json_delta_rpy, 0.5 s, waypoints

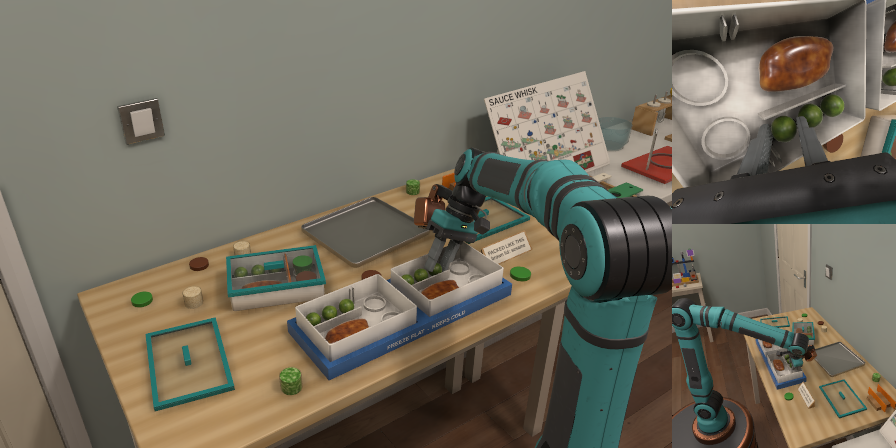R 542 -130 47, 0 45 -89, 1 89 45, 32. Base. Camera -297 609 812, 74 -43 -51, -52 -85 -4

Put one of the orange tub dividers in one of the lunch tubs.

{"arm": {"position": {"x": 3.0, "y": -13.2, "z": 59.1}, "rotation": {"roll": -0.5, "pitch": 0.0, "yaw": 1.0}}, "base": {"forward": -0.1, "left": 0.2, "turn_left": 0.0}}
